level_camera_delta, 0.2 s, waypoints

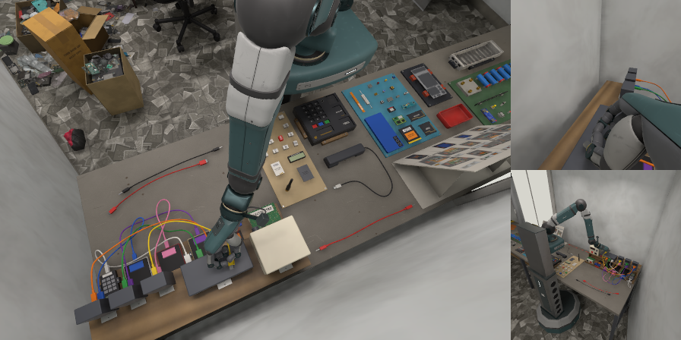R -42 712 31, 29 78 -56, -89 1 -45, 0, tips 18 44 102, 18 58 109, 7 43 72. Base. Camera 1690, 3 93 38, 100 -3 0

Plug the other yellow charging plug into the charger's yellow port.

R499499505500499500517t499480504i499511499m500500500 B500500500
